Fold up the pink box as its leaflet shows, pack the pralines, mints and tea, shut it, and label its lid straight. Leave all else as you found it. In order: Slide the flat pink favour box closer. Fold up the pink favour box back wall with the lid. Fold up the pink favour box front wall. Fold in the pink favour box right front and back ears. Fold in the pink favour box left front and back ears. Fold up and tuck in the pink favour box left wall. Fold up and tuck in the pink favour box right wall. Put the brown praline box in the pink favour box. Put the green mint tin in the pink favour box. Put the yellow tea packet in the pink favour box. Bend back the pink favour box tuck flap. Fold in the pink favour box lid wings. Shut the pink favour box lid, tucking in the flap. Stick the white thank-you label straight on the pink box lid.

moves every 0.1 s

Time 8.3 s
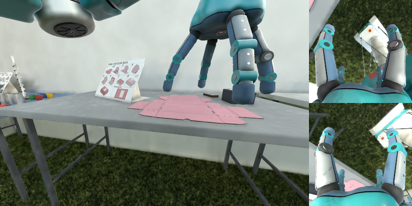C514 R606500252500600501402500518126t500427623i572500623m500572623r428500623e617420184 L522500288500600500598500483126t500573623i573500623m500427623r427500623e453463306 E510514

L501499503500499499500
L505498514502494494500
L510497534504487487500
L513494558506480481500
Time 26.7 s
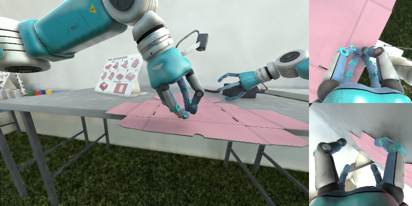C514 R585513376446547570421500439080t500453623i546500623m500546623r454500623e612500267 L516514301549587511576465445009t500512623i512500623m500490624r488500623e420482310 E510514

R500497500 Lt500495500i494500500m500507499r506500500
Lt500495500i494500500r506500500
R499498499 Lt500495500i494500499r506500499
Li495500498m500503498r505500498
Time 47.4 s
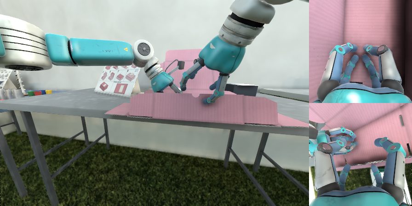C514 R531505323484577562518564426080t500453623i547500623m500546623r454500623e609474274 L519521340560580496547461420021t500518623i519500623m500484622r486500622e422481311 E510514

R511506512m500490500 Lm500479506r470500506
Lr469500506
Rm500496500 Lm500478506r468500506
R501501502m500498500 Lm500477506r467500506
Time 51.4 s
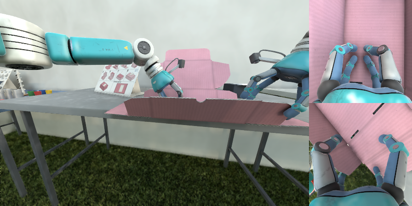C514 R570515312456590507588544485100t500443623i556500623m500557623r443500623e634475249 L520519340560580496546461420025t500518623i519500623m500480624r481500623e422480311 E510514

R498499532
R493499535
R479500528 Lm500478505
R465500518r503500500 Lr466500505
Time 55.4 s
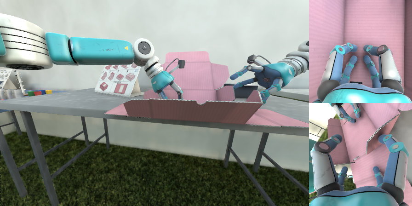C514 R568510329415552505552585497101t500443623i556500623m500557623r443500623e626491256 L520520340560580495546461420025t500518623i519500623m500480623r481500623e422480311 E510514

hold
Lm500487504
hold
hold
Lm500488504
R499500501
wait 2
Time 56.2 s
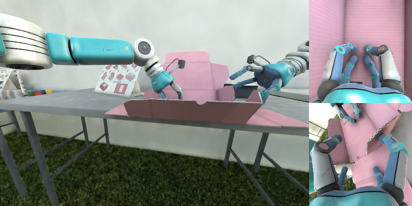C514 R568510329415553505553585497101t500443623i556500623m500557623r443500623e626491256 L520520340560580496547461421025t500518623i519500623m500480623r481500623e422480311 E510514

Lm500489503
hold
Rt500509500i506500501m500481500r496500501
Ri515500497m500484502r486500498 Lm500490503
Ri519500494m500491503r481500494
Ri519500493m500492503r481500493
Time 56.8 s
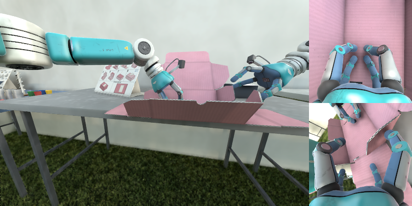C514 R568510329415553505553585497079t500451623i571500620m500544625r429500620e626491256 L520520340560580496546461421025t500518623i519500623m500480623r481500623e422480311 E510514

Ri518500492m500491502r482500492
Ri513500494m500488501 Lm500491503
Ri511500495m500487500r491500496
Ri508500496m500487500r493500497
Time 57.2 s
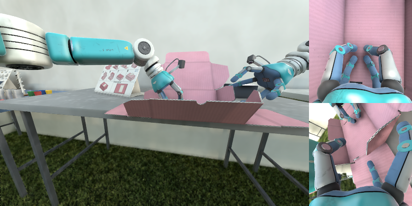C514 R568510329415553505553585497066t500452623i588500613m500531627r414500614e626491256 L520520340560580496546461421025t500518623i519500623m500480623r481500623e422480311 E510514

Ri507500496m500487499r494500497 Lm500492503r467500504
Ri507500496m500487498r494500497
Ri506500495m500486497r494500496
Ri505500496m500488497r494500496
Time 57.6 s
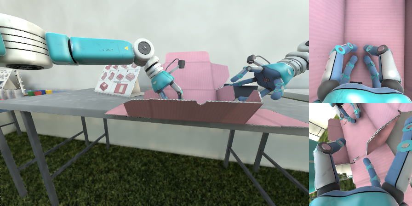C514 R568510329415553505553585497053t500452623i595500609m500518625r407500610e626491256 L520520340560580496547461421025t500518623i519500623m500480623r481500623e422480311 E510514

Rr494500496 Lm500493503
R498506502i503500498r496500497
R494517504501498500500
R489523505502496499500
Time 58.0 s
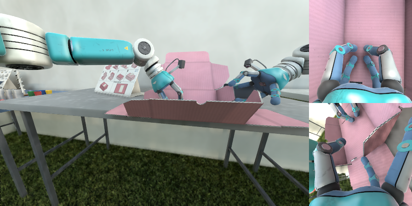C514 R566515330415553504553585499045t500452623i599500606m500510623r402500607e625493257 L520520340560580496547461421025t500518623i519500623m500480623r481500623e422480311 E510514

R485521506502495499500 Lm500494503
R483514502502494499500
R484507496501494499500
R488502489501496499500 Lm500494503r467500505
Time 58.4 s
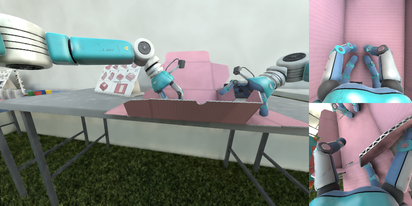C514 R560520330416554499554584505045t500452623i600500604m500510623r402500606e621496261 L520520340560580496547461421025t500518623i519500623m500480623r481500623e422480311 E510514

R491500483501499500500i498500502
R491500482501502501500 Lm500494503
R489500485500505501500i495500505
R488500491499509501500 Lm500495503
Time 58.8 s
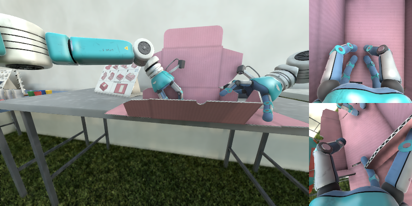C514 R556520324416553506553584503045t500452623i602500603m500510623r402500606e626498254 L520520340560580496547461421024t500518623i519500623m500481624r481500623e422480311 E510514

R486500497499513502500
R487495503499511504500i495500504e505499493 Lm500495502
R490488506498505507500i495500504
R492482508498501509500i495500504
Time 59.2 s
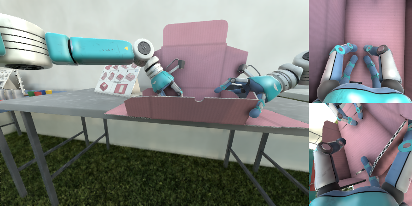C514 R553517325413547516547588495045t500452623i596500608m500510623r401500606e628498251 L519520340559580495547461421024t500518623i519500623m500481624r481500623e422480311 E510514

R493479509498500509500i497500502r501500501
R494484507498500507500i501500500r502500502
R494494505499500504500i503500498 Lr468500505
R493502503i505500496m500499499r504500503 Lm500494501
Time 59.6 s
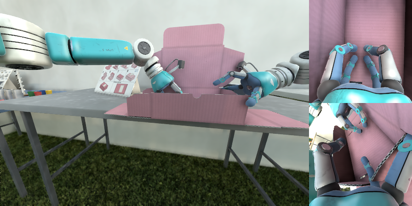C514 R552514327410540515540592493045t500452623i600500604m500510623r400500605e626500253 L519520340559580495547461421024t500518623i519500623m500481624r481500623e422480311 E510514

R493505502i501500499m500498499r505500504
R493506503
hold
Lr468500505
R495504503
Lm500495501
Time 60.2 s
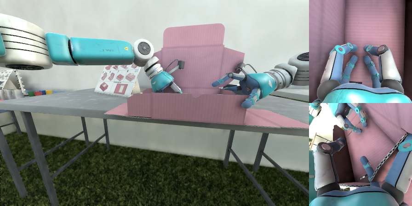C514 R551514327410540516540591493043t500452623i602500603m500508622r404500608e626500253 L519520340559581495547461421024t500518623i519500623m500481623r481500623e422481311 E510514

Ri495500505m500508500r499500499
Rr498500499 Lm500496502
Rm500508500r497500498 Lm500496502
Ri495500504m500508499
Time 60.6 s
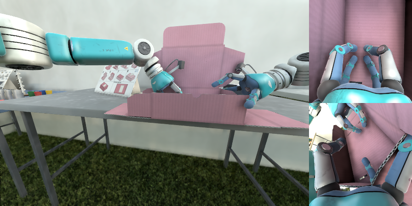C514 R551515328410541516540591493049t500452623i600500604m500514622r398500603e626500253 L519520340559581495547461421025t500518623i519500623m500480623r481500623e422481311 E510514

Ri495500504m500508499r504500504 Lr468500505
Ri495500504m500508499r504500504
Ri496500503m500508498 Lm500497502r469500505
hold
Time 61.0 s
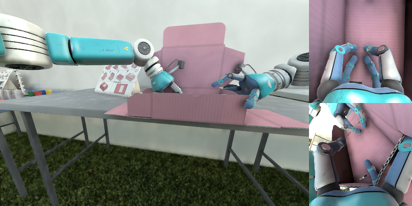C514 R551515328410541516540591493057t500452623i596500608m500522620r399500604e626500253 L519520340559581495547461421024t500518623i519500623m500480623r481500623e422480311 E510514

Ri503500497m500514502r505500504
Ri505500496m500516503r505500504
Rm500514502r505500504
Ri504500496r505500504
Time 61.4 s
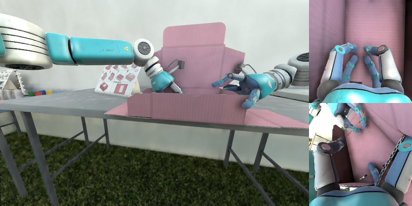C514 R551515327410540516540591493071t500452623i599500605m500536622r403500607e626500253 L519520340559581495547461421024t500518623i519500623m500481623r481500623e422480311 E510514

Ri502500498m500506500
R497503502i501500500m500510500
R498505502
R499506502 Lr470500506
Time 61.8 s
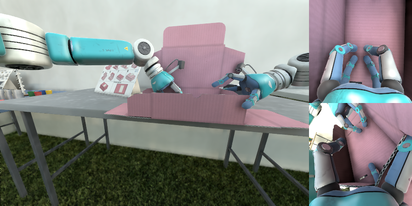C514 R551515327410540515539592493072t500452623i603500602m500537622r404500608e626500253 L519520340559580495547461421024t500518623i519500623m500481623r481500623e422481311 E510514

R499507502i497500504m500507501r499500499
Rm500510501r498500498 Lm500497501
R499508502m500514501r497500498
Ri496500504m500518500r497500497
Ri495500504
Ri495500504m500519500r503500503
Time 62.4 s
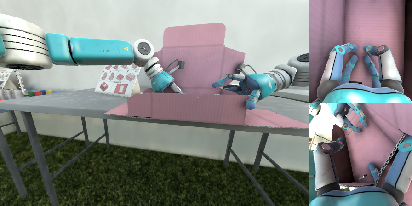C514 R551515327410541515540591493071t500452623i600500605m500536622r398500602e626500253 L519520340559580495547461421024t500518623i519500623m500481623r482500623e422481311 E510514

hold
Ri502500499m500505500r501500502 Lm500498501r469500505
Ri504500497m500508499
Ri504500496m500512498r502500502
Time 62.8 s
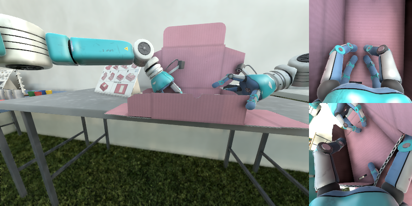C514 R551515327410541516540591493070t500452623i601500604m500535622r398500603e626500253 L519520340559580495547461421024t500518623i519500623m500481623r482500623e422481311 E510514

R498507502i500500499m500515499r504500504 Lr468500505
Ri497500502m500518500r505500504
R499506502500500502500i498500502m500519501 L499508498
R500506502500500504500 L499495496
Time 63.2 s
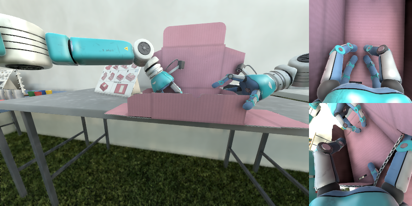C514 R551515327410540516539592493070t500452623i601500603m500535621r403500607e626501252 L519520340559581495547461421024t500518623i519500623m500481623r482500623e422480311 E510514

R501505501501500506500m500508502r500500501 L498481494500501501500
R501505501501500506500m500512502r499500499 L495471493502504501500m500501500r474500503
R501504501501499506500m500516501 L493470495504508501500r497500500
R501503500501499507500m500519501r501500501 L489476496507512503500m500502499r521500497
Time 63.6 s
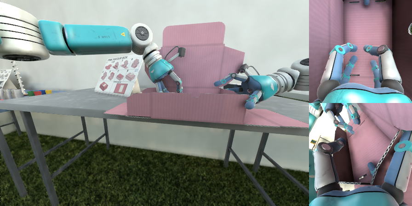C514 R552515327407533516533594495070t500452623i599500606m500535622r401500606e626503251 L517510337557582494543464417025t500519623i519500623m500480624r453500628e420474311 E510514

R501503500501500506500m500519500r498500498 L487483497508515503500r527500495
Rm500519500r498500498 L486485498508517503500r522500495
R500505500 L485486498508517504500
L486486497509516504500
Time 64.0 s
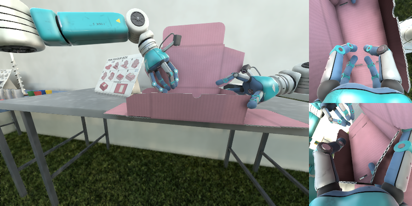C514 R552514327406529517528596496072t500452623i599500606m500538623r399500604e625505250 L511503335551586492523477405023t500518623i519500623m500482623r479500624e419470310 E510514

L484487497509516503500
L481487497508517503500
L475490498508516503500
L465494499507514502500
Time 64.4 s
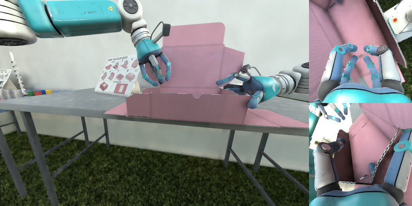C514 R552514327406529517528596496072t500452623i599500606m500538623r399500604e625505250 L502498334545589492500491400023t500519623i519500623m500482623r481500623e414467309 E510514

L457498500506511501500
L453501500504509500500
L453506500503508500500
L455511500503507500500
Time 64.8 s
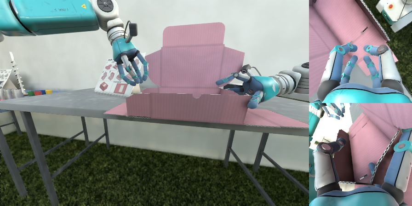C514 R552514327406529517528596496073t500452623i599500606m500538623r399500604e625505250 L483499334543590492485498401023t500519623i519500623m500482623r481500623e398468304 E510514

L462520498502505500500
L471530497e473510485
L482528497
L492514498
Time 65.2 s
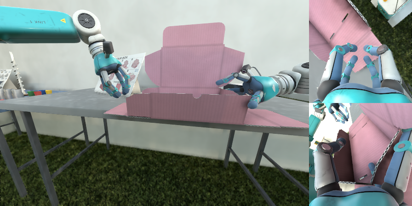C514 R552514327406529517528596496073t500452623i599500606m500538623r399500604e625505250 L470510333543590492481500402023t500519623i519500623m500482623r481500623e387472298 E510514

hold
hold
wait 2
L501500501
hold
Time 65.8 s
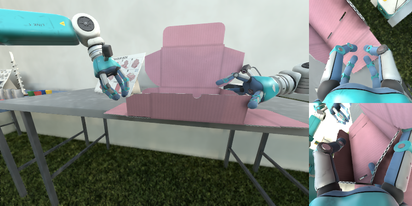C514 R552514327406529517528596496072t500452623i599500606m500538623r399500604e625505250 L470511333543590492481500402023t500519623i519500623m500482623r481500623e386472298 E510514

hold
hold
L503501499t500508500i508500500m500492500r492500500
L507503496t500517500i517500500m500483500r484500500
L516506492500499499500t500524500i524500500m500476500r476500500
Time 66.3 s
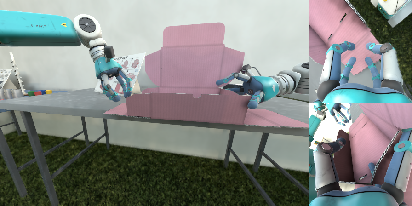C514 R552514327406529517528596496073t500452623i599500606m500538623r399500604e625505250 L472512332543590492481500402044t500529623i528500623m500472623r472500623e387473299 E510514

L524507491t500527500i528500500m500472500r473500500
L529505492t500523500i525500500m500475500r475500500
L530501495
L521499503t500507499i509500499
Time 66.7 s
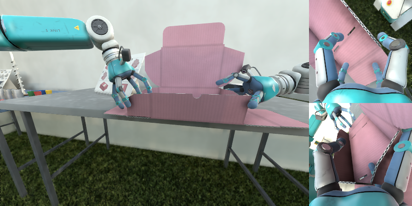C514 R552514327406529517528596496072t500452623i599500606m500538623r399500604e625505250 L484514329544590492482500402096t500555624i555500624m500446624r445500624e394475303 E510514

L512499513
L511499518
L516499519
L527499511
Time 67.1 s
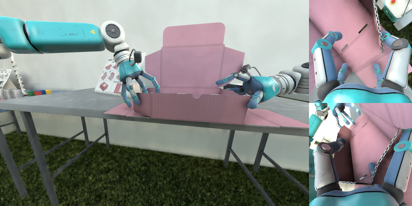C514 R552514327406529517528596496073t500452623i599500606m500538623r399500604e625505250 L490514337544590492482500402101t500558623i557500623m500444623r444500623e402475306 E510514

Rm500506499r502500502 L538499501
Rm500508498 L544499494t500498501
Rm500511498 L538499493
Rr503500503 L505499499
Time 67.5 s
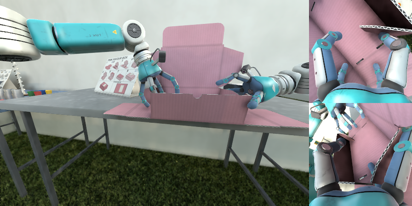C514 R552514327406529517528596496070t500452623i599500606m500535621r399500604e625505250 L505514335543590492481500402098t500555623i557500623m500444623r444500623e415476310 E510514

Rm500515500r504500503 L467499506
Rm500518500 L446500510
L446500512t500501500e460498487
L454499515e470496489
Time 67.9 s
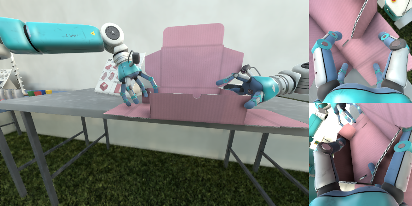C514 R552514327406529516528596496071t500452623i599500606m500536622r404500608e625505250 L484514340544590492482500402099t500556624i557500623m500444623r444500623e401476306 E510514

L465499519
L484500525
L501499527
L514499516
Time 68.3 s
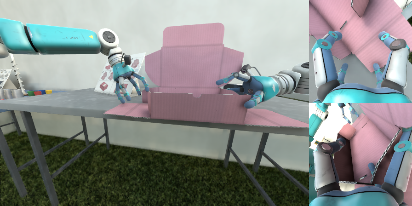C514 R552514327406528516528596496071t500452623i599500606m500536622r404500608e625505250 L479514350544589492482500402099t500556624i557500623m500444623r443500623e400475305 E510514

L520499503
L522499497
L520499494
L512499488
